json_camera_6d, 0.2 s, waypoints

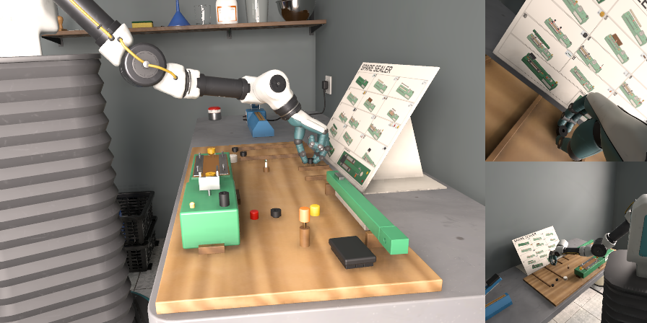R 182 -9 1052, 4 96 27, 99 -7 8, 11, tips 15 31 124, 24 58 125, 6 57 125, -10 40 59, -21 40 54. Base. Camera 315, -5 -96 -27
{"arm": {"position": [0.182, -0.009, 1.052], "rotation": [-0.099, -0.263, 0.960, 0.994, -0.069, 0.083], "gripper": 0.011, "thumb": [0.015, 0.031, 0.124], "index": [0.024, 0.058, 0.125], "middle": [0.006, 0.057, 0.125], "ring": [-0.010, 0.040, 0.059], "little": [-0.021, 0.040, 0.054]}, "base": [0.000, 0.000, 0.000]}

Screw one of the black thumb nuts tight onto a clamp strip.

{"arm": {"position": [0.181, -0.023, 1.048], "rotation": [-0.116, -0.269, 0.956, 0.992, -0.077, 0.099], "gripper": 0.000, "thumb": [0.016, 0.044, 0.121], "index": [0.023, 0.051, 0.123], "middle": [0.006, 0.051, 0.122], "ring": [-0.010, 0.041, 0.057], "little": [-0.021, 0.041, 0.052]}, "base": [0.000, 0.000, -0.001]}
